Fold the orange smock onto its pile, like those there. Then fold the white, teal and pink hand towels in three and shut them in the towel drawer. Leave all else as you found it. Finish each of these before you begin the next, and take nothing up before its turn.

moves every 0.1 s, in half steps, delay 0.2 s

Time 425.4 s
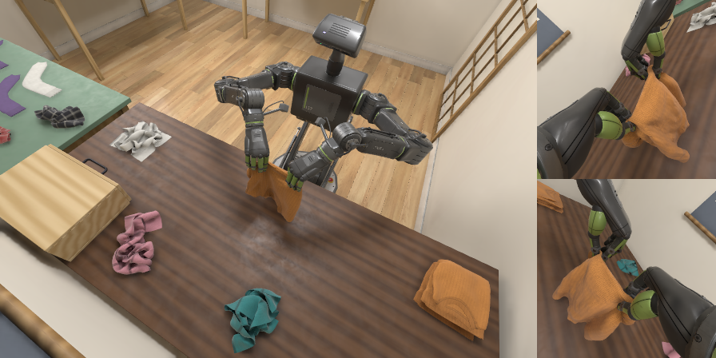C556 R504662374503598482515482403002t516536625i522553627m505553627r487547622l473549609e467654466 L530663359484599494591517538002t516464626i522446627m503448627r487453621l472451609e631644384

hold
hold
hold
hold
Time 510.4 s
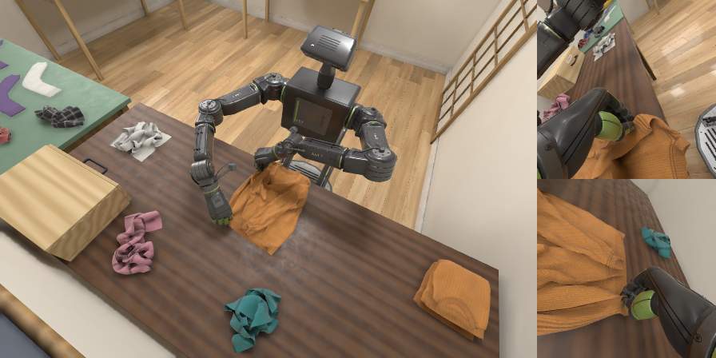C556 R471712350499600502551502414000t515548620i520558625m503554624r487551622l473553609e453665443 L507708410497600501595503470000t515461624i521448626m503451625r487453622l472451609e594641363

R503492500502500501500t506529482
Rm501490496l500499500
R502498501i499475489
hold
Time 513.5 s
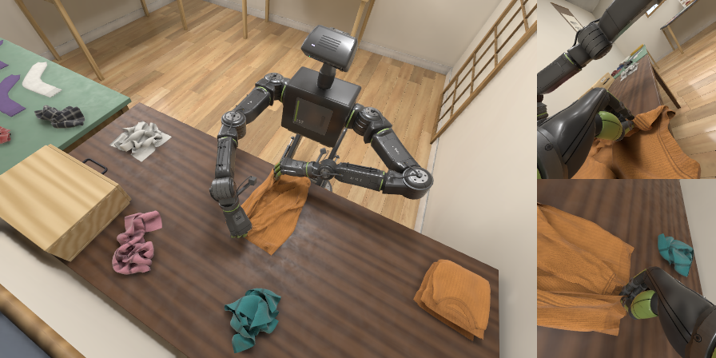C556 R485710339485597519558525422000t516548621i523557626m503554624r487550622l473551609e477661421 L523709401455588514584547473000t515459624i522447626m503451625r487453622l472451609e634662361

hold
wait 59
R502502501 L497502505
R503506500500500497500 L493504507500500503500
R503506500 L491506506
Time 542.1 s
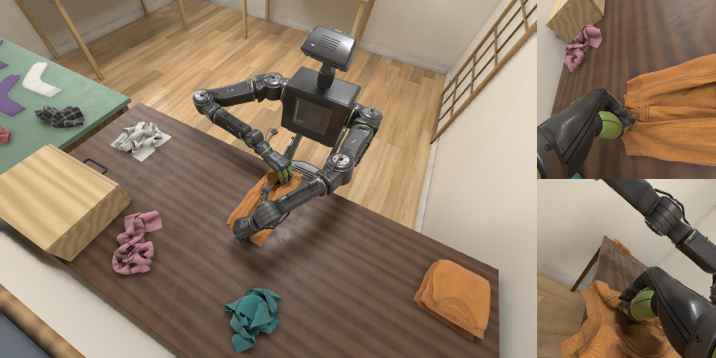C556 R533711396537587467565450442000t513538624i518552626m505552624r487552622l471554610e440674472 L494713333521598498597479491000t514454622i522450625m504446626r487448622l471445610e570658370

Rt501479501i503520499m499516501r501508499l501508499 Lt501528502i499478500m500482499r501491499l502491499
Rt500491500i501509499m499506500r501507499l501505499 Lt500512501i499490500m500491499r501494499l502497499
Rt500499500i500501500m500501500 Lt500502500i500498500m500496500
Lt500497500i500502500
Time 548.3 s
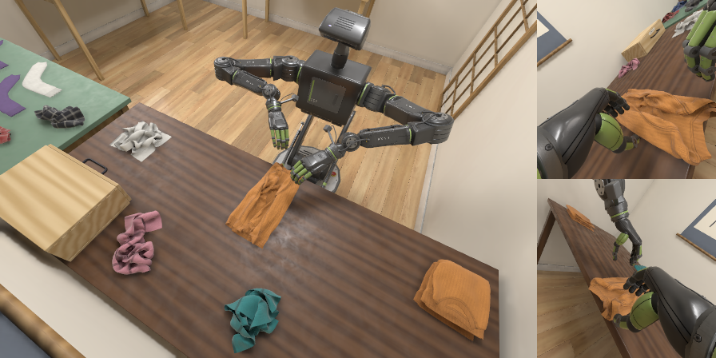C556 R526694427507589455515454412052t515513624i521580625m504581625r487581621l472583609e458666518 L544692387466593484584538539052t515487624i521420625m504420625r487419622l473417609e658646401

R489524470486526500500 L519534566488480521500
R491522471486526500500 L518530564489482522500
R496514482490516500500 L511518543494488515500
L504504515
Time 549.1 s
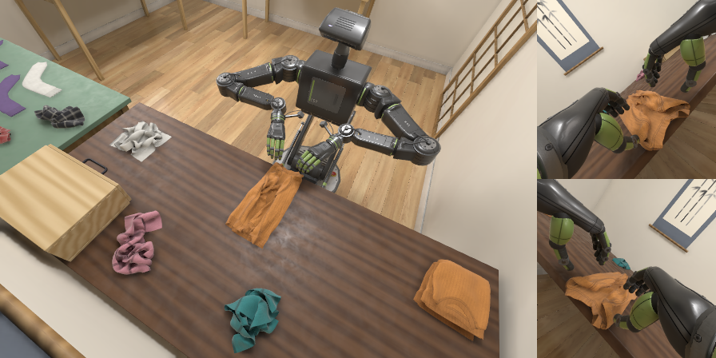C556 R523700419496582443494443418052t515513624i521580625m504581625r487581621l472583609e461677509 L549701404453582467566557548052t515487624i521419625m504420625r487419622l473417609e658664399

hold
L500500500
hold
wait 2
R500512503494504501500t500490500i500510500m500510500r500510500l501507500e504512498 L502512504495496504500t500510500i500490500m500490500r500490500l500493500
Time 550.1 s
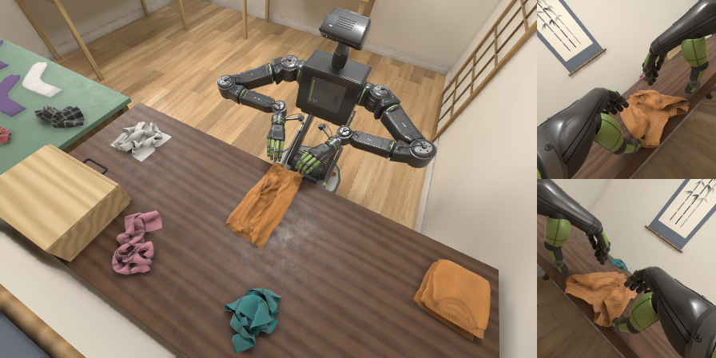C556 R523705419493577437491437423070t515505624i521589625m504590625r487590621l473589609e462683509 L550706404450577461561563547070t515496624i521410625m504410625r487410622l473412609e656670398

R502532504486508502500 L503534507490492510500
R500532503492506501500 L502534504494496508500
R499534502 L500534503
R500534500 L500534500
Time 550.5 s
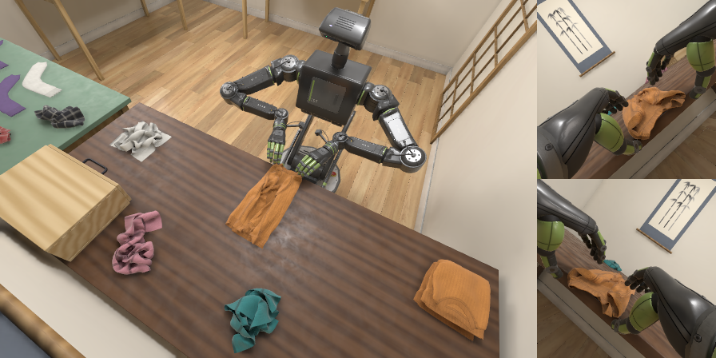C556 R523711419488571431488430430072t515503624i521590625m504590625r487591621l472592608e464690509 L550712405447571454554570546072t515497624i521410625m504410625r487410622l472408608e653678399

R498532499 L500532500
R500520500 L500520500e496504499
Le494496498
hold
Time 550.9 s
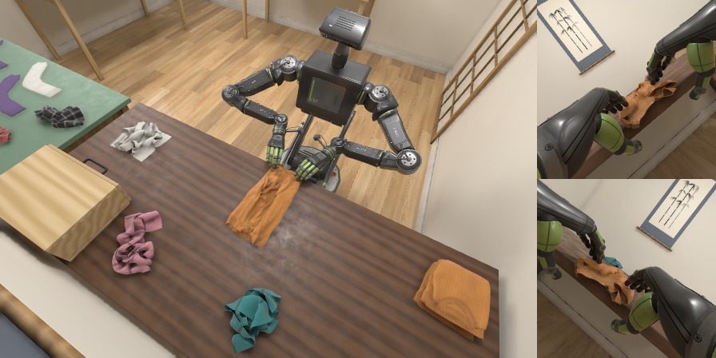C556 R522719419488571430488429430072t515503624i521590625m504590625r487591621l472592608e466695511 L550720405446570454554571546072t515497624i521410625m504410625r487410622l472408608e653684400

hold
hold
R503506500e501500496 L500506500
R504514498e501502496 L498514499
R502516497500498500500 L498518499501500498500
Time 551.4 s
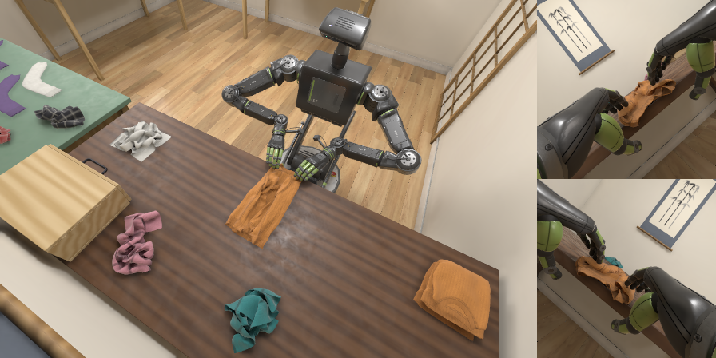C556 R522719419488571430488429430072t515503624i521590625m504590625r487591621l472592608e466695511 L550720405446570454554571545072t515497624i521410625m504410625r487410622l472408608e653683400

R502516497 L500518500
R503510500 L499510502
R502502501
hold
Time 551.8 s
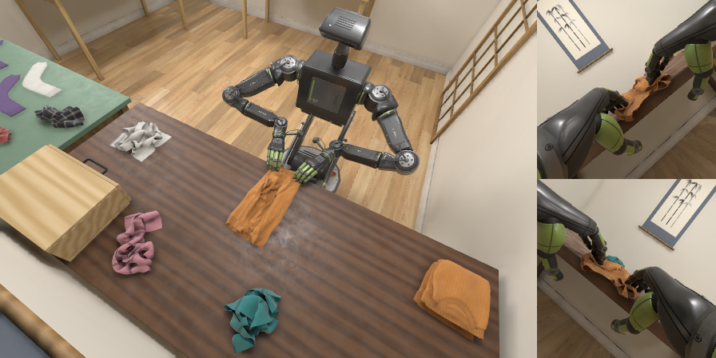C556 R523723418489571430489430430072t515503624i521590625m504591625r487591621l472592608e467697510 L549724404447571454554570546072t515497624i521409625m504410625r487410622l472408608e652685400

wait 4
R497498500
hold
hold
hold
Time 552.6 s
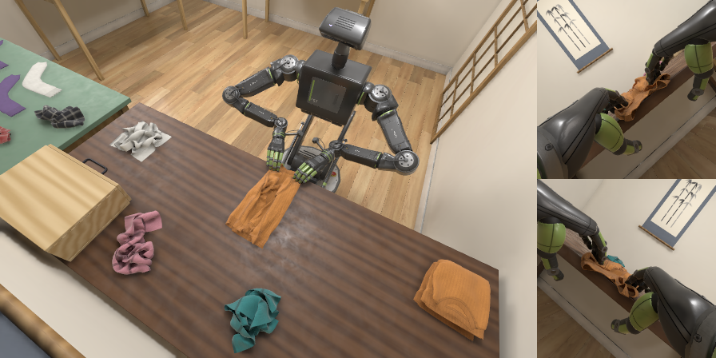C556 R522723418488571430489429430072t515503624i521590625m504591625r487591621l472592608e467696511 L549724404447571454554570546072t515497624i521409625m504410625r487410622l472408608e652685400

hold
L500500500
R501500498
L500500500
R502500501 L500500503
R504500508 L503500507
R507500510 L505500511
R506500512 L506500512i500501501
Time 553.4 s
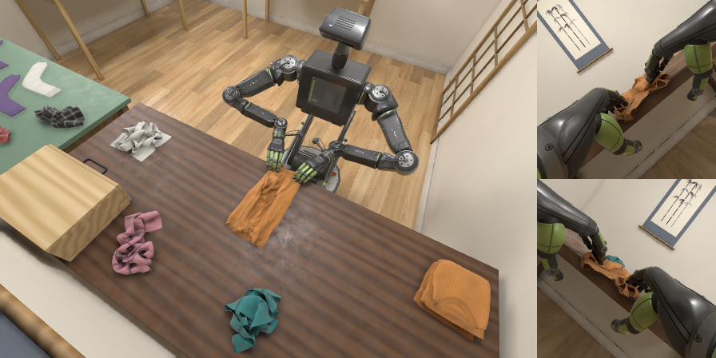C556 R523723418488571430489429430072t515503624i521590625m504591625r487591621l472592608e467696511 L549724404447571454554570546072t515497624i521409625m504410625r487410622l472408608e652686400

R506500512 L508500513
R506500512 L506500512
R507500510 L506500512i500502500
R507500510m500499500 L506502512
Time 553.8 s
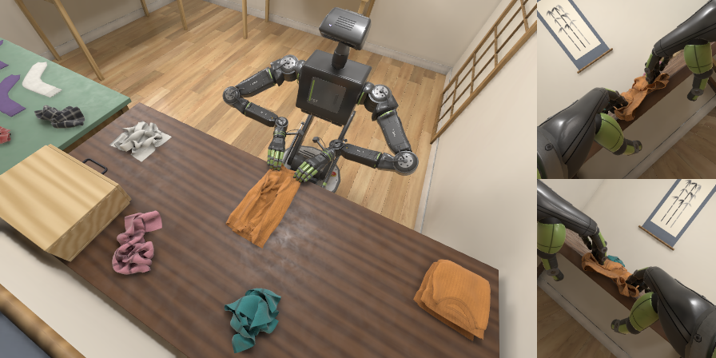C556 R524723420488571430489429430072t515503624i521591625m504591625r487591621l472592608e467698512 L550724407447571454554570546073t515497624i521408626m504409625r487410622l472408608e652687401

R507500510 L506502512i500503500m501502500
R507500510 L505502511
R506500509i500499501 L503500510
hold
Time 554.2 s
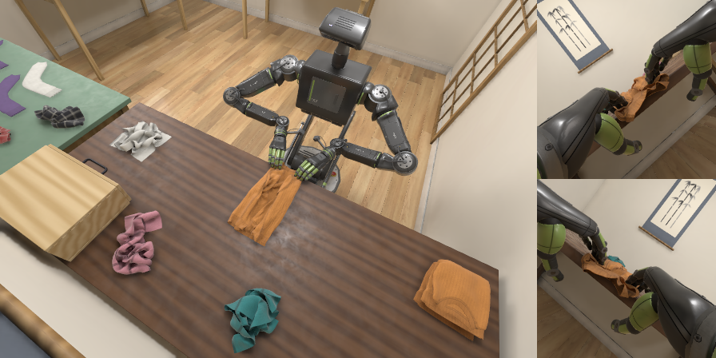C556 R525723422488571430489429430073t515503624i521591625m504591625r487591621l472592608e467698512 L551725409447571454554570546074t515497624i521408625m504408625r487410622l472408608e653688401

Ri500498500m500498500
Li500504500
L502500501m500503500
Ri500498500
hold
Li499504500
hold
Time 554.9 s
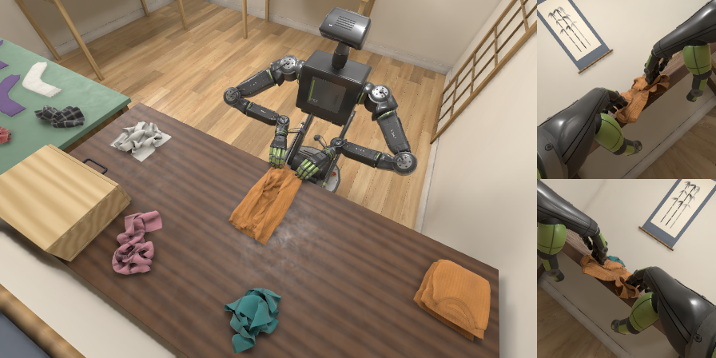C556 R526724423488571430489429430073t515503624i521591625m504591625r487591621l472592608e467699512 L552724410446571454554571546072t515497624i520410625m504409625r487410622l472408608e653688401

Ri500497501m499497500 Lm499503500
hold
R502500504 L500502503
R504502505 L502502504i500503500
R504502505i501498500m500498500 L504502505
R504502505 L504504505
R505504506 L503504507i501503501m501503501
R504504505m501498499 L501504506
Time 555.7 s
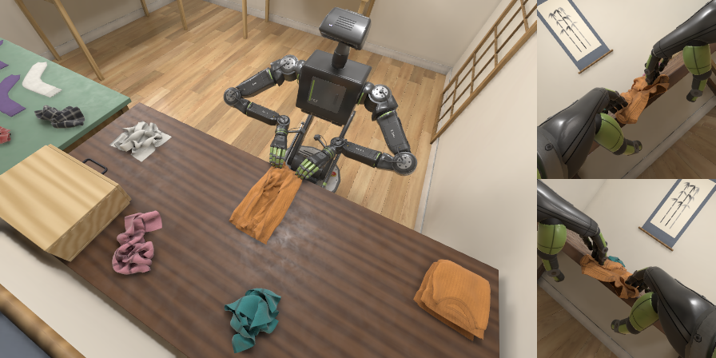C556 R526724424488571430489429430072t515503624i521590626m503590625r487591621l472592608e468699513 L552724411446571454554571546072t515497624i520410625m503410625r487410622l472408608e653689401

R502504504 L502504504
Ri500497499
L500504500m501504500
Rm500497500
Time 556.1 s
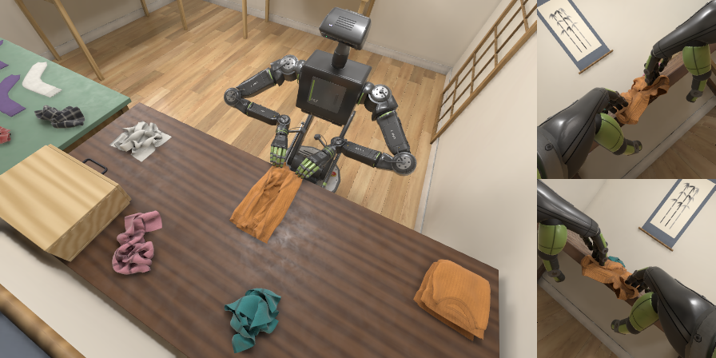C556 R527724425488570430489429430073t515503624i522591626m504591625r487591621l472592608e468700513 L553725412446570454554571545073t515497624i521410626m504409626r487410622l472408608e653689401

Rm500497501 Lm501504499
hold
R500502500t500506501i499490501m500493501r500494500l500495501 Lt500494500i500505499m500501499r500505500l500505501
R500498497t500506500i500492501m500494500 L498500499i500504500m499500500
R498496496i500492501m500495500r500494500l500494501 L496496495t500494500i500504500l500506501
R496496495t500503500i500499500m500495500r500495500l500495500 L496494492t500495500i500506500r500505500l500505500
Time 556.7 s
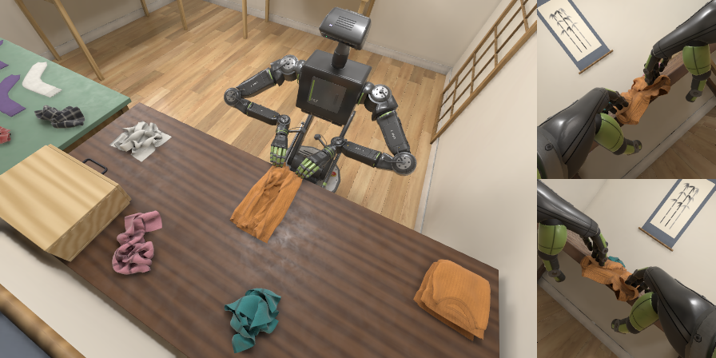C556 R527723425488570430489429431066t515507625i521587625m504589625r487587621l473588609e468700513 L553725412446571454554571546068t515493624i521411625m504409625r487413622l472412609e653689401

R496494495t500504500m500495500r500495500 L496492492t500495500r500505500l500505500
R495492494t500504500m500495500r500495500l500496500 L497492493t500495500i500505500r500505500l500504500
R495492494t500504500m500495500r500495500l500496500 L497490493t500496500i499506500m500499500r500505500l500504500
R496492495t500504500m500495500r500495500l500496500 L497490493t500496500i500506500r500505500l500504500
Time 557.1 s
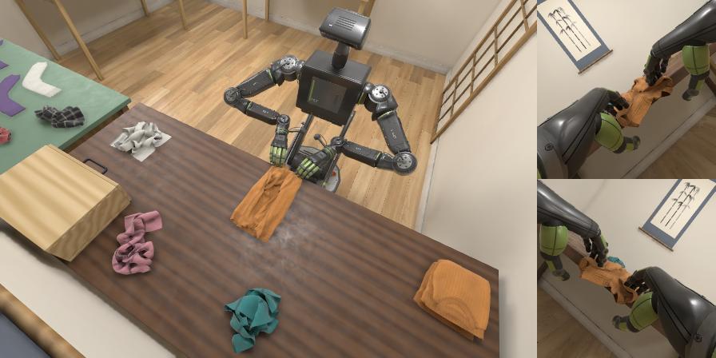C556 R526722423488571430489429430058t515512624i521586625m504584625r487581621l473582609e467699512 L552723410447571454554570546060t515487624i521416625m504409625r488418622l472418609e653688401

R497490493t500504500m500495500r500495500l500496500 L497490493t500497500i500505500r500505500l500504500
R497490493t500504500m500495500r500495500l500496500 L497490493t500497500i500505500r500505500l500504500
R496490495t500504500m500495500r500495500l500496500 L496490495t500497500i500505500r500505500l500504500
R498490496t500504500m500495500r500495500l500496500 L496490495t500497500i500505500r500505500l500504500
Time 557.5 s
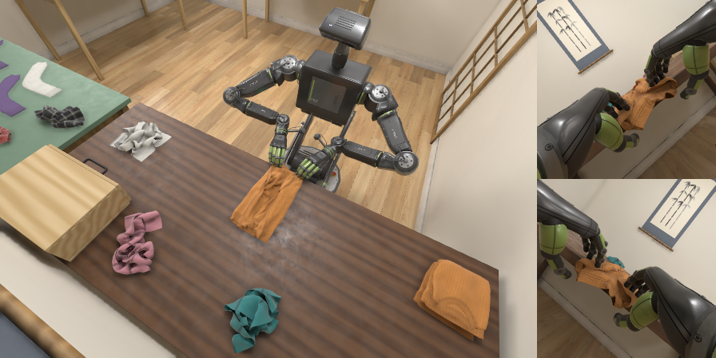C556 R525721422488571430489430430052t515515624i521586625m504579625r487576621l473578609e467698512 L551722409447571454554570546054t515484624i521421625m504408625r488423622l472422609e653687401

R498490496t500504500m500495500r500496500l500496500 L496490495t500497500i500505500r500505500l500505500
R496490495t500504500m500495500r500496500l500496500 L498490496t500502500i500504500r500505500l500505500
R496490495t500504500m500495500r500496500l500495500 L498490496i500504500r500505500l500505500
R498490496t500504500m500495500r500496500l500495500 L498490496i500504500r500505500l500505500
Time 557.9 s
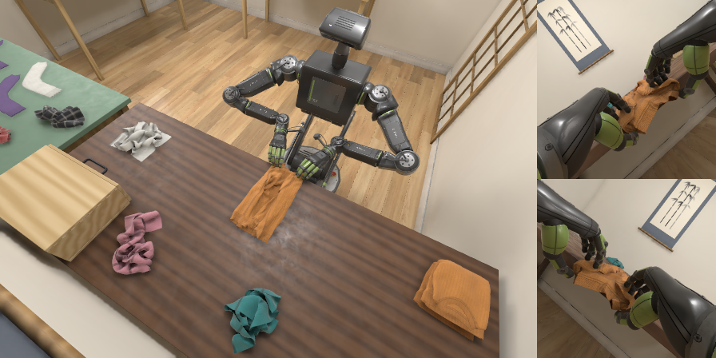C556 R525719421488571430489430430044t515520624i521586625m504572625r487570621l472572609e467697511 L550720407447571454554570546048t516481624i521428625m504408625r488430622l472429609e653686400

R498490496t500504500m500495500r500496500l500495500 L497490493i500504500r500505500l500505500
R496490495t500504500m500495500r500496500l500495500 L497490493i500504500r500505500l500506500
R496490495t500504500m500495500r500496500l500495500 L498490496i500504500r500506500l500506500
Rt500504500m500495500r500496500l500494500 L498494499i500504500r500505500l500506500
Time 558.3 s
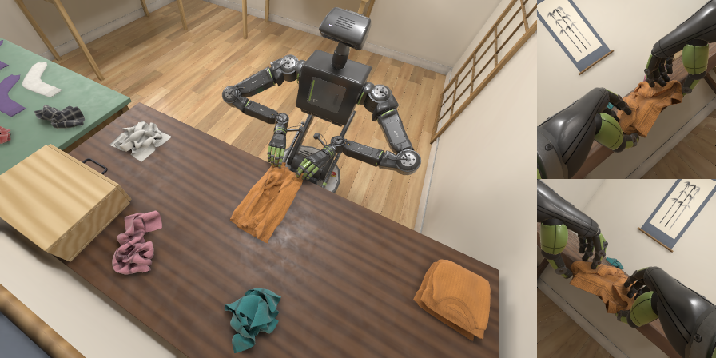C556 R524717420489571430489430430037t515524625i521586625m504567625r487566621l472567609e466696511 L550718406447571454554570546049t515484624i521432625m504408625r488436622l472434609e653685400

Rt500505500m500495500r500496500l500494500 Li500504500r500506500l500506500
R502498501t500505500m500495500r500496500l500494500 Li500504500r500506500l500506500
Rt499504500m500495500r500496500l500494500 Li500504500r500506500l501506500
Rt499505500m500495500r500496500l500494500 Li500505500r500506500l501506500
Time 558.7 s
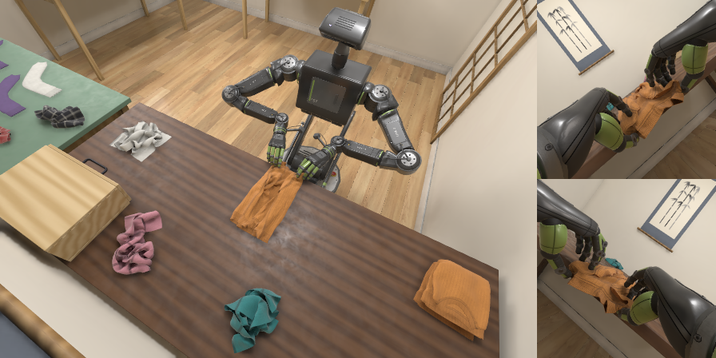C556 R524716419488571430489430430029t516529625i521586625m504561625r487561621l472560609e466695511 L549717405447571454554570546046t515484624i521437625m504408625r488442622l472441609e653684400

Rt500505500m500495500r500496500l500494500 Li500505500r500506500l500506500
Rt500505500m500495500r500496500l501494500 Li500505500r500506500l500505500
Rt500505500m500494500r500495500l501495500 Li500505500
Rt500505499m500494499r500495500 Li500505500
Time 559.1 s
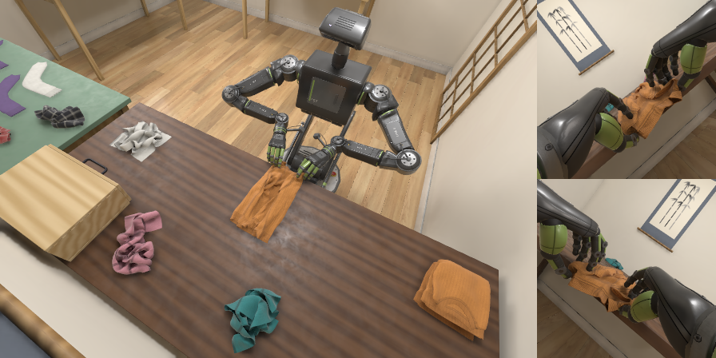C556 R524716419488571430489430430021t515535625i521586625m504555626r487556621l472553610e466695510 L549717406447571454554570546044t515484624i521442625m504408625r487449622l472449610e653684400

Rt500506500m500493499r500495500 Li500505500
Rt500506499m500497498r500495500 Li500506499
Rt500506499r500496500 Li500506499
Rt500509499m500497498 Lt500488499i499505498m500503500r500486500l499491500
